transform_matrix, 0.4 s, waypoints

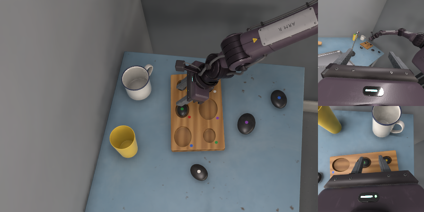R 398 -753 68, 43 -36 -83, -60 -80 4, 45. L 580 47 326, -20 -98 -7, -92 16 35, 110. Camera 676 -238 1196, -16 -42 -89, -81 57 -12
right matrix: 0.676 -0.599 0.429 0.398 -0.478 -0.800 -0.363 -0.753 0.561 0.040 -0.827 0.068; gripper: 0.045
left matrix: 0.327 -0.924 -0.200 0.580 -0.135 0.163 -0.977 0.047 0.935 0.347 -0.071 0.326; gripper: 0.110

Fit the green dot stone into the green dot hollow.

right matrix: 0.678 -0.657 0.329 0.417 -0.551 -0.751 -0.365 -0.730 0.486 0.066 -0.871 0.060
left matrix: 0.326 -0.924 -0.200 0.580 -0.135 0.164 -0.977 0.046 0.936 0.346 -0.071 0.326
